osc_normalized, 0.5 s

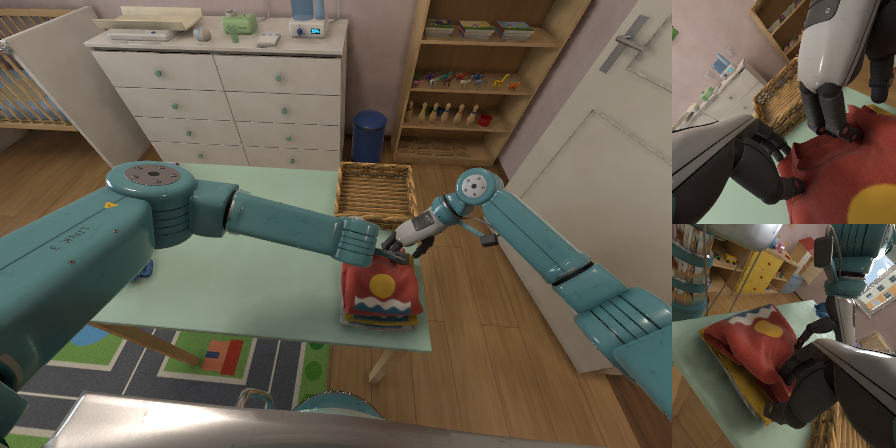R 465 -130 846, 0 0 -100, -21 98 0, 39, tips 15 20 124, 21 75 125, 4 74 125. L 469 -10 846, 0 0 -100, -100 -8 0, 37, tips 15 -20 124, 22 -72 126, 4 -73 126. Base. Camera 136 6 1375, 61 5 -79, 9 -100 0

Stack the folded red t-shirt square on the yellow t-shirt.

[0.003, -0.031, 0.013, 0.000, 0.000, 0.000, 0.13, -0.002, 0.008, 0.002, -0.001, -0.007, 0.000, 0.000, 0.000, 0.000, 0.031, 0.004, 0.010, 0.000, 0.000, 0.000, 0.02, 0.001, 0.011, -0.001, 0.000, 0.000, 0.000, 0.000, 0.000, 0.000, 0.000, 0.000, 0.000]
